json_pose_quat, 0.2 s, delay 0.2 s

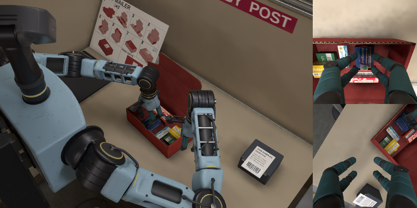R 416 -205 981, -4 10 -99, 71 70 4, 39, tips 18 -27 131, 19 28 131, -19 28 131, -19 -27 131. L 445 36 870, 0 0 -100, 0 100 0, 30, tips 19 23 130, 19 -23 131, -19 -23 131, -19 23 131. Base. Camera -88 -618 1919, 43 49 -76, 75 -66 0
{"right": {"position": [0.416, -0.205, 0.981], "rotation": [0.038, -0.384, -0.922, -0.036], "gripper": 0.039, "thumb": [0.018, -0.027, 0.131], "index": [0.019, 0.028, 0.131], "middle": [-0.019, 0.028, 0.131], "ring": [-0.019, -0.027, 0.131]}, "left": {"position": [0.445, 0.036, 0.870], "rotation": [0.002, 0.002, 1.000, 0.000], "gripper": 0.030, "thumb": [0.019, 0.023, 0.130], "index": [0.019, -0.023, 0.131], "middle": [-0.019, -0.023, 0.131], "ring": [-0.019, 0.023, 0.131]}, "base": [0.000, 0.000, 0.000]}

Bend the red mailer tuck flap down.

{"right": {"position": [0.456, -0.190, 1.023], "rotation": [0.146, -0.488, -0.849, -0.144], "gripper": 0.034, "thumb": [0.018, -0.024, 0.131], "index": [0.019, 0.024, 0.130], "middle": [-0.019, 0.024, 0.130], "ring": [-0.019, -0.024, 0.130]}, "left": {"position": [0.449, 0.073, 0.968], "rotation": [0.014, -0.175, 0.984, -0.033], "gripper": 0.034, "thumb": [0.019, 0.025, 0.130], "index": [0.019, -0.025, 0.131], "middle": [-0.019, -0.024, 0.131], "ring": [-0.019, 0.025, 0.131]}}
